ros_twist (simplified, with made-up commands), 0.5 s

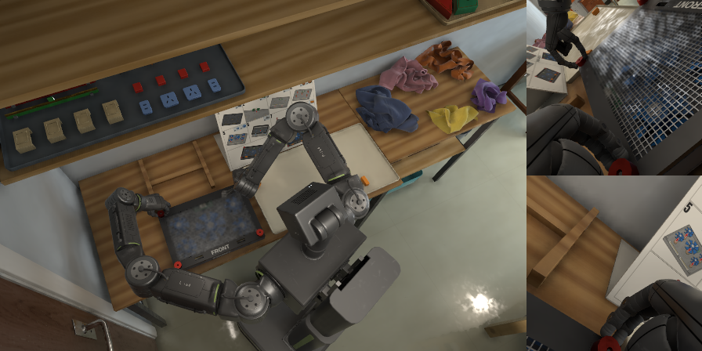R 455 -89 50, 0 0 -100, 85 -52 0, 21, tips 12 21 105, 20 55 106, 5 56 106, -8 34 52, -18 33 47. L 566 199 49, 0 0 -100, 33 94 0, 19, tips 13 -24 104, 20 -54 105, 5 -55 105, -9 -35 47, -18 -35 43. Base. Camera -42 341 1362, 31 -36 -88, -70 -71 4

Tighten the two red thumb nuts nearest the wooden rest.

right_twist: {linear: {x: 0.000, y: 0.000, z: 0.000}, angular: {x: 0.00, y: 0.00, z: 0.00}}
right_gripper: {position: 0.003}
right_thumb: {thumb_x: 0.002, thumb_y: 0.037, thumb_z: -0.012}
right_index: {index_x: -0.001, index_y: -0.016, index_z: -0.005}
right_middle: {middle_x: -0.002, middle_y: -0.019, middle_z: -0.008}
right_ring: {ring_x: 0.000, ring_y: 0.000, ring_z: -0.003}
right_little: {little_x: 0.001, little_y: 0.000, little_z: -0.001}
left_twist: {linear: {x: -0.001, y: -0.002, z: 0.001}, angular: {x: 0.00, y: 0.00, z: 0.00}}
left_gripper: {position: 0.004}
left_thumb: {thumb_x: 0.000, thumb_y: -0.005, thumb_z: -0.002}
left_index: {index_x: 0.000, index_y: 0.000, index_z: 0.000}
left_middle: {middle_x: -0.001, middle_y: -0.001, middle_z: 0.001}
left_ring: {ring_x: 0.000, ring_y: -0.002, ring_z: 0.000}
left_little: {little_x: 0.000, little_y: 0.000, little_z: 0.000}
cmd_vel: {linear: {x: 0.000, y: 0.000}, angular: {z: 0.000}}
